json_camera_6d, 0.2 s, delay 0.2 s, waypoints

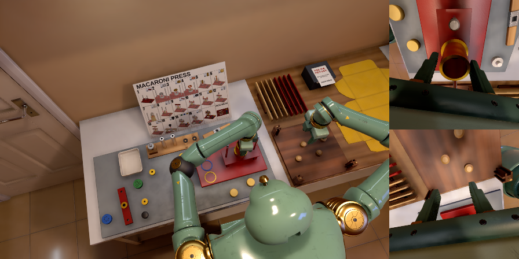R 470 23 1135, 5 44 90, 15 89 -44, 52. L 200 71 1153, 4 44 90, -2 -90 44, 56. Base. Camera 1240, -5 -43 -90
{"right": {"position": [0.470, 0.023, 1.135], "rotation": [0.988, -0.155, 0.016, 0.146, 0.886, -0.440], "gripper": 0.052}, "left": {"position": [0.200, 0.071, 1.153], "rotation": [-0.999, 0.033, 0.031, -0.016, -0.899, 0.437], "gripper": 0.056}, "base": [0.000, 0.000, 0.000]}

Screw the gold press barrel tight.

{"right": {"position": [0.470, 0.023, 1.134], "rotation": [0.987, -0.159, 0.009, 0.147, 0.889, -0.433], "gripper": 0.052}, "left": {"position": [0.199, 0.071, 1.153], "rotation": [-0.622, 0.718, -0.313, -0.782, -0.543, 0.307], "gripper": 0.056}, "base": [0.000, 0.000, 0.000]}
